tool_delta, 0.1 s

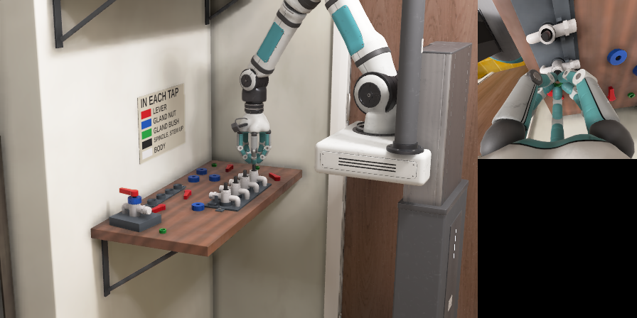R 48 574 2207, 0 100 0, 1 0 100, 13, tips 0 -13 147, 14 -4 146, 9 13 147, -9 12 146, -13 -4 147. Base. Camera 666, 0 25 97, 100 0 0

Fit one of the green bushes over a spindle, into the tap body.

R500500507500500500487t500509495i490503494m492490494r508489493l513502493 B500500500
